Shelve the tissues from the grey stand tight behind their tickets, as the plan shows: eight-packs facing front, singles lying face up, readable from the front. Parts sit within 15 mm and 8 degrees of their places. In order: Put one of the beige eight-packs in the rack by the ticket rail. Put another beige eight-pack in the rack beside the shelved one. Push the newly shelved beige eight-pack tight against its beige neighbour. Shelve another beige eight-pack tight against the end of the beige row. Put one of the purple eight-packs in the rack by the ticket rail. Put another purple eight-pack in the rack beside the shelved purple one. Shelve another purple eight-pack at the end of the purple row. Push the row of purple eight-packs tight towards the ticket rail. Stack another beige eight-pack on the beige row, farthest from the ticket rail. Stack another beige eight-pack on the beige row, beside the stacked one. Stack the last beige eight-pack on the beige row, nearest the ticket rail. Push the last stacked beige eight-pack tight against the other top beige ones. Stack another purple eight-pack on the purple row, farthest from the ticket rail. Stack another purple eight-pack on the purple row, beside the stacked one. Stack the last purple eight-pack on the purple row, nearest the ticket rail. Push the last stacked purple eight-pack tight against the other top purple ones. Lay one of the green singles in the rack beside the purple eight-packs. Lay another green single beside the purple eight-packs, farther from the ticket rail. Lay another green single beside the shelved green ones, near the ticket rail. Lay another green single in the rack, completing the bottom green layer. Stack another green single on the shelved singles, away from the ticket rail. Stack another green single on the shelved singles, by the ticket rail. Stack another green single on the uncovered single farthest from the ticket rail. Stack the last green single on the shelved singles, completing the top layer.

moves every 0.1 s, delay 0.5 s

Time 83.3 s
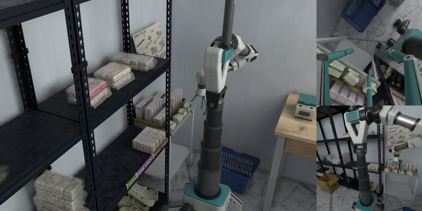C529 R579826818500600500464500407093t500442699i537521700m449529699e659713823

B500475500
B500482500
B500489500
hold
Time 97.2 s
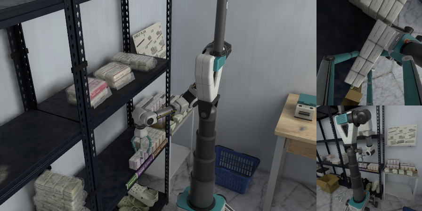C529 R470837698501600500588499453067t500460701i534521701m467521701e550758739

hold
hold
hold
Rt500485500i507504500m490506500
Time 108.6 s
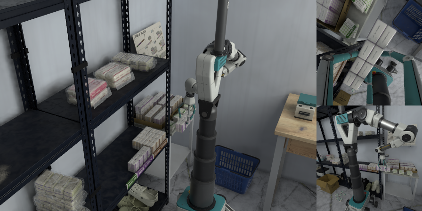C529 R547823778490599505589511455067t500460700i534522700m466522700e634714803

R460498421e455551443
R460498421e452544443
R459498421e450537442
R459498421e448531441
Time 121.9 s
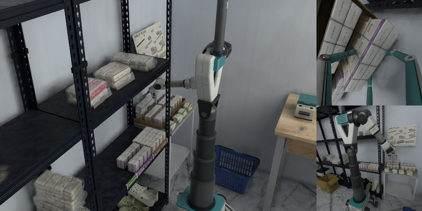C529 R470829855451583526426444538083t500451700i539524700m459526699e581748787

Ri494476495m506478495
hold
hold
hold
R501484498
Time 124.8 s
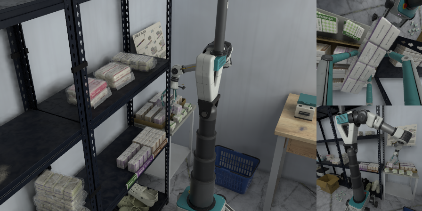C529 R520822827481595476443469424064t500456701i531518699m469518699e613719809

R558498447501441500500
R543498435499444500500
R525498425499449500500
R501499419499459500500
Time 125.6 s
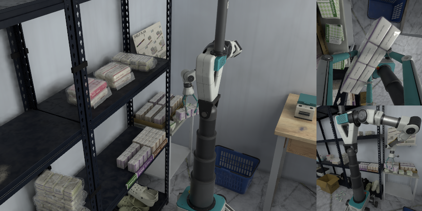C529 R559822802511598486560482422064t500456701i531518699m469518699e628700813

hold
R496498492
hold
hold
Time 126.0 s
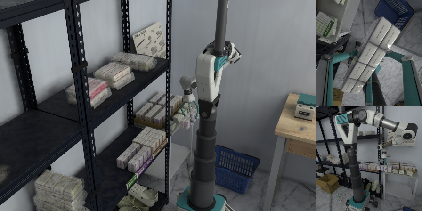C529 R558822781516598490584482449064t500456701i531518699m469518699e625713809

hold
hold
hold
R500499499
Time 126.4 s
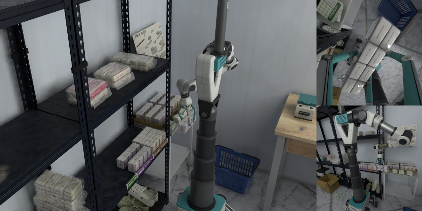C529 R553822769516598492587482454064t500456701i531518699m469518699e622721805

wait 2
R500499499 B500503500
B500512500
B500524500
B501537500
B501549500
B501558500
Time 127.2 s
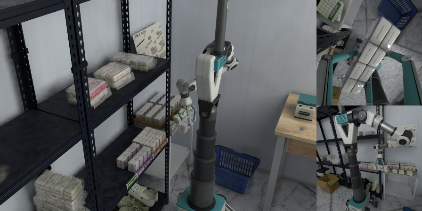C529 R552822769516598491587482454064t500456701i531518699m469518699e622721805

B500562500
B501564500
B501563500
B501560500
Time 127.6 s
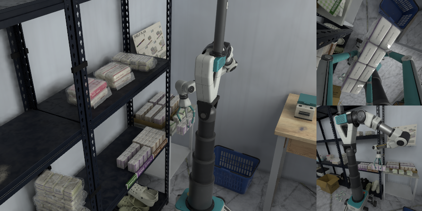C529 R549822762516598491587482454064t500456701i531518699m469518699e617722797

B500554500
B500546500
B500536500
B501525500
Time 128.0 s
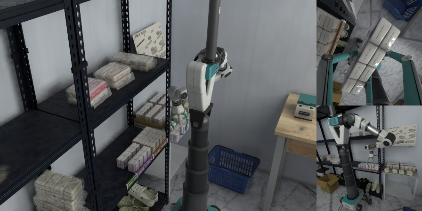C529 R535821737516598492587482454064t500456701i531518699m469518699e604722774

B501512500
hold
R502500502
hold
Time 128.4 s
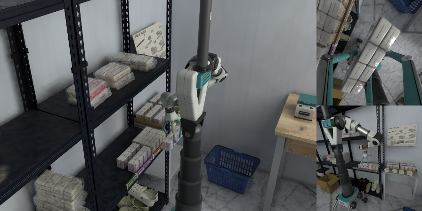C529 R525821719516598492587482454064t500456701i531518699m469518699e593721754

hold
hold
hold
hold
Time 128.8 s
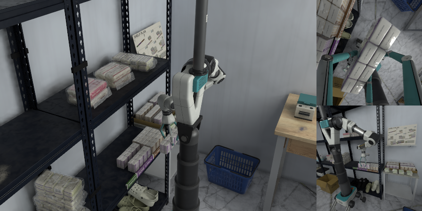C529 R520821711516598492587482454064t500456701i531518699m469518699e590720749

hold
hold
hold
R482500500
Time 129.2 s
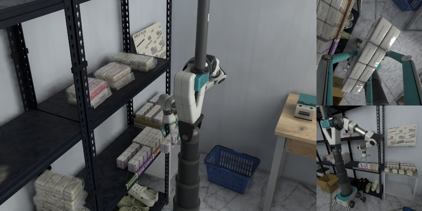C529 R521822713516598491587482454064t500456701i531518699m469518699e590721749

R462502501
R438503502
R424504503500500499500
R415505503
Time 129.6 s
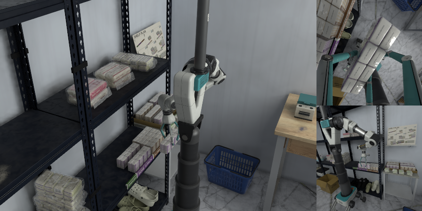C529 R521822712516598491587482454064t500456701i531518699m469518699e590721748

R412505503
R410504503
R410504504
R410504504
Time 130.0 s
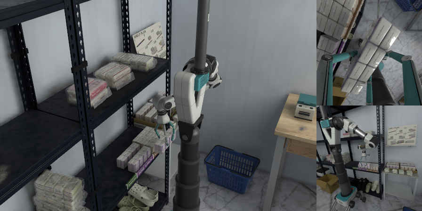C529 R509823713516598491587482454064t500456701i531518699m469518699e584727747

R411504504e420508473
R411504504
R413504503
R423507503
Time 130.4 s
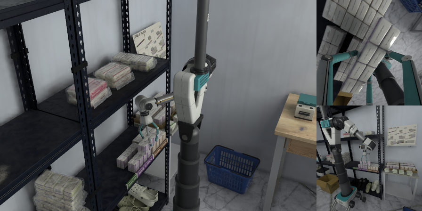C529 R482825715518598491586480454064t500456701i531518699m469518699e561738741

R437511502
R459523502
R477535502
R491544503
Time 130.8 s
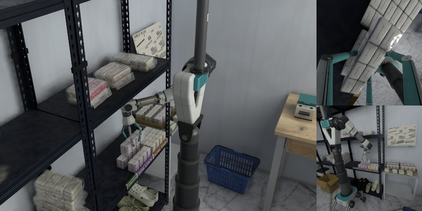C529 R454827717518598490586480454064t500456701i531518699m469518699e534742734

R498546503
R501540503
R502531503
R503519502
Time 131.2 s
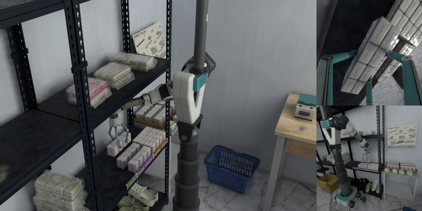C529 R436831718518598490586480454064t500456701i531518699m469518699e513739724

hold
R501502500
hold
hold
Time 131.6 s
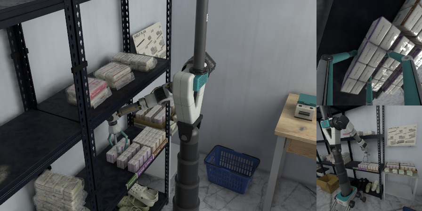C529 R433846719518598491586480454064t500456701i531518699m469518699e506739716

hold
Rt500487500i511507500m489507500
Rt500477499i519511500m481511500
Rt500475499i520512500m480512500
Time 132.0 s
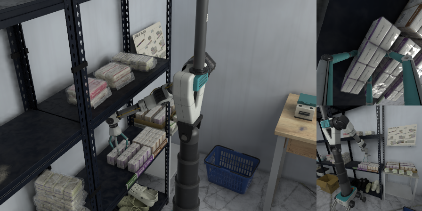C529 R434850720517598491587481454064t500456701i531518699m469518699e504740713

Rt500491499i508505500m493505500
Rt500508500i496497500m505497500
Rt500513500i492495500m508495500
Rt500509500i493496500m506496500
Rt500504500m503498500
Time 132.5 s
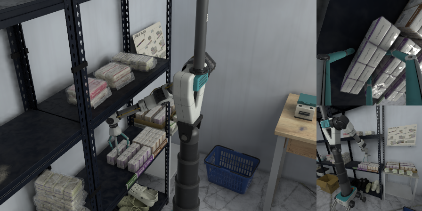C529 R434850720517598491587481454097t500438700i545526699m455526699e504740713

Rt500502500
hold
hold
R501499499
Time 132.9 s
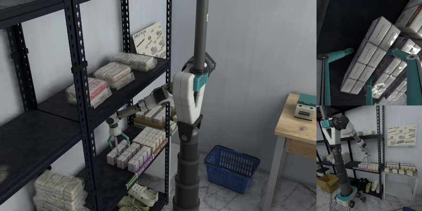C529 R434850720517598491587481454091t500443700i543525699m457525699e504740713

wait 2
R501485499
R501472499
R500460499
R500458500501500501500
R494465503502500503500
R486476506504501507500
R475487512506501512500
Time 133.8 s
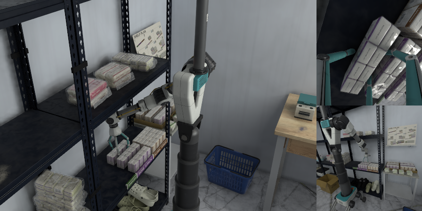C529 R434850720517598491587481454086t500446700i541524699m459524699e505740714

R466495517509500517500
R462500519510500519500
R464504518510500519500
R474512513507500515500
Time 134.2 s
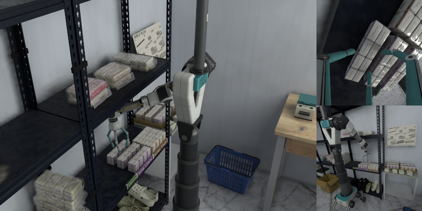C529 R433839720516598492587482454086t500446700i541524699m459524699e510739721

R486519506
R500519499
R511514493
R520507489501500501500
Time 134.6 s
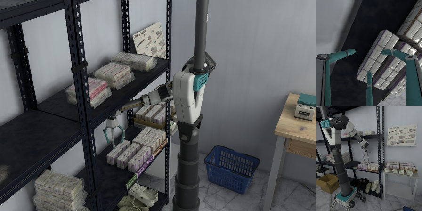C529 R423835726501600500588499452086t500446700i541524699m459524699e511739722

R525502487
R527500485
R528499484
R527499484
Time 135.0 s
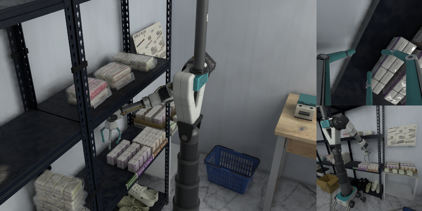C529 R416840729489599506587513453086t500446700i541524699m459524699e512740721

R526499485i499500501
R519499489
R511498494
R504490497i500501500
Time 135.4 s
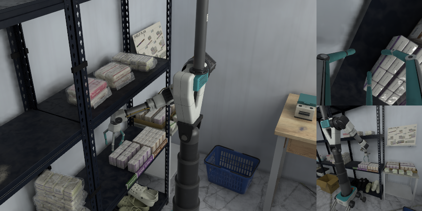C529 R422842726488599507587514453086t500446700i541523699m459524699e519743723

R500481499
R498475500i501501499
R498474501
R498481500
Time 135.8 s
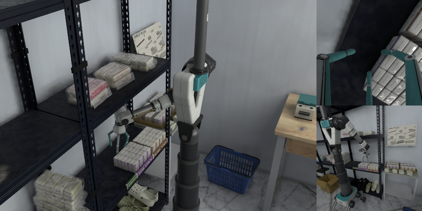C529 R430842722488599507587514453085t500446700i540523700m459523699e527746725

hold
hold
R500497499
hold
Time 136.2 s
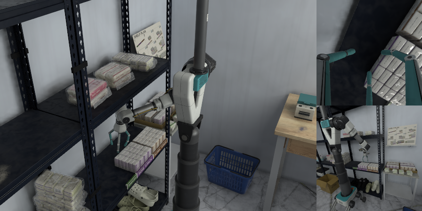C529 R431838721488599507587514453086t500446700i540524700m459524699e528745726

hold
hold
hold
R518498490
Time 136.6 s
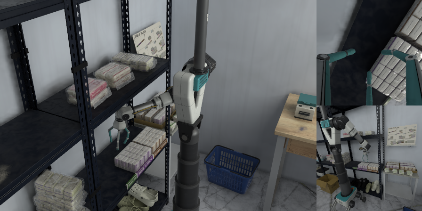C529 R430834722488599507587514453086t500446700i541524699m459524699e528744728

R536498480500500499500
R558499469499500498500
R571499462498500496500
R578499459498500495500e557507507
R581498457497500495500e557505505
R582498457497499495500e557503503
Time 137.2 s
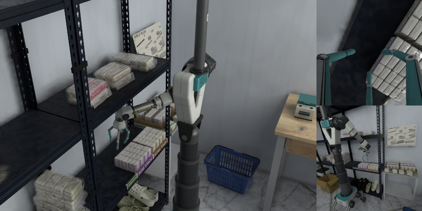C529 R431834721488599507587514453086t500446700i541524699m459524699e529744728

R582498456497499495500
R582498456497499495500
R580499457498500495500
R571499462498500495500
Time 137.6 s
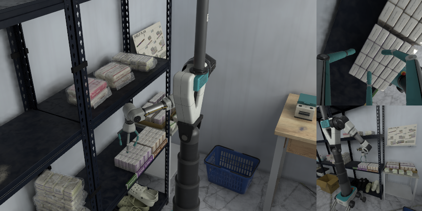C529 R450834711491599505587511453086t500446700i541524699m459524699e544746731

R558498469
R538498479
hold
hold
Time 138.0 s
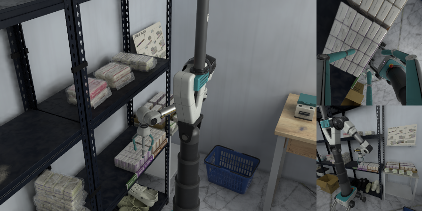C529 R476833697495600502588505453086t500446700i541524699m459524699e562747731

hold
hold
hold
hold
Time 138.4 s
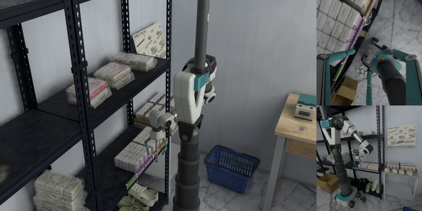C529 R496833687499600501588501453086t500446700i541524699m459524699e574746731

B500494500
B500484500
B500471500
B500459500
B500449500
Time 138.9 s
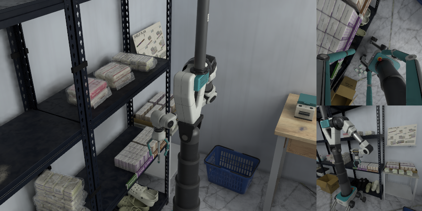C529 R498833686499600501588501453086t500446700i541524699m459524699e575746731

B500443500
B500440500
B500439500
B500440500
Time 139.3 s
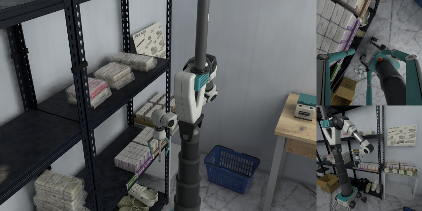C529 R500833690500600501588501453086t500446700i541524699m459524699e578745737

B500443500
B500448500
B501456500
B501466500
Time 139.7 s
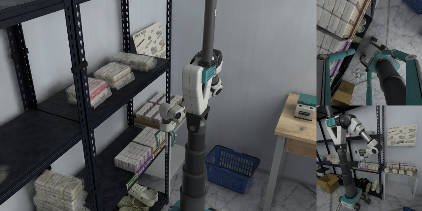C529 R512833712500600501588501453086t500446700i541524699m459524699e590745758

B500477500
B499489500
hold
hold
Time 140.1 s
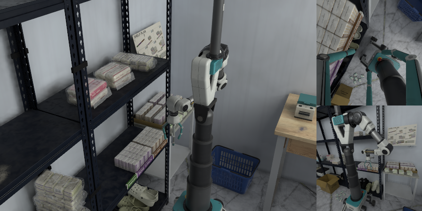C529 R524833734499600500588501453086t500446700i541524699m459524699e601746779

hold
hold
hold
hold
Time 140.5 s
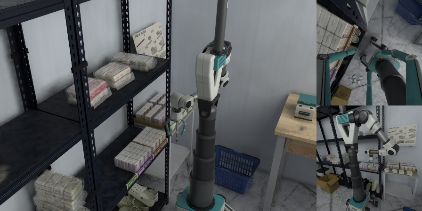C529 R529833744499600500588501453086t500446700i541524699m459524699e605746787

hold
hold
hold
R509499515t500503500i503501500m497502500
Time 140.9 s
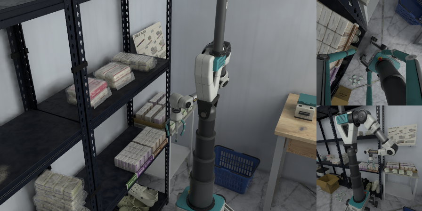C529 R528833742500600501588501453086t500446700i541524699m459524699e605746787

R518499532
R528499553
R535499565
R538498573
